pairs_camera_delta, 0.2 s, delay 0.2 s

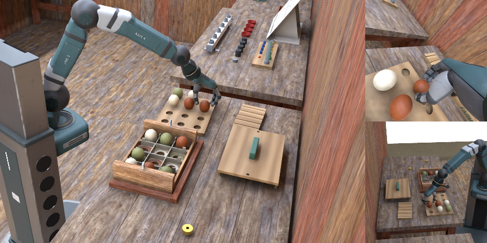R 89 -79 1623, -6 82 56, 99 0 11, 44, tips 15 17 124, 21 77 126, 4 77 125. Base. Camera 858, 6 -84 -54

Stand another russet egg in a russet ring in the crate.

position x=+0 y=+3 z=+2 rotation rx=-0.1 ry=+0.2 rz=+0.0 grip=-7 thumb thumb_x=+0 thumb_y=+6 thumb_z=+0 index index_x=+0 index_y=-6 index_z=+0 middle middle_x=+0 middle_y=-5 middle_z=+0 | base forward=+0 left=+0 turn_left=+0.0
